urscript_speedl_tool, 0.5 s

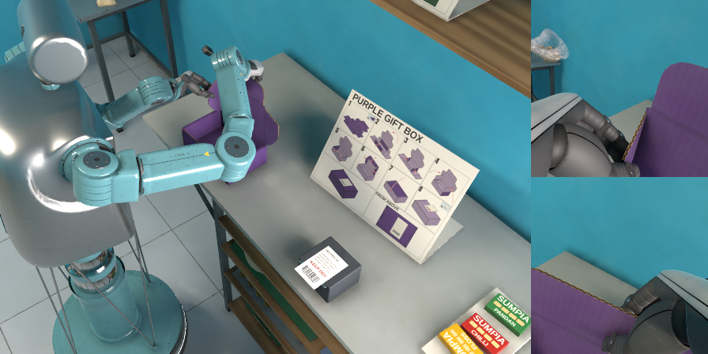R -70 1050 1313, -21 94 28, 80 0 61, 0, tips 16 41 124, 22 52 125, 4 53 125. L -179 1115 1362, 76 64 13, 17 0 -99, 11, tips 16 -36 124, 19 -63 127, 7 -59 126. Base. Camera 2091, -1 74 67, 100 1 0

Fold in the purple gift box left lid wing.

speedl(in_tool([0.000, 0.000, 0.000, 0.00, 0.00, 0.00]), a=5) # right
rq_move(255) # right
set_thumb([0.000, 0.000, 0.000]) # right
set_index([0.000, 0.000, 0.000]) # right
set_middle([0.000, 0.000, 0.000]) # right
speedl(in_tool([0.023, 0.037, 0.025, -0.37, 0.00, 0.31]), a=5) # left
rq_move(166) # left
set_thumb([0.000, 0.020, 0.000]) # left
set_index([0.004, -0.024, -0.002]) # left
set_middle([-0.004, -0.015, 0.000]) # left
set_base([0.000, 0.000, 0.000])
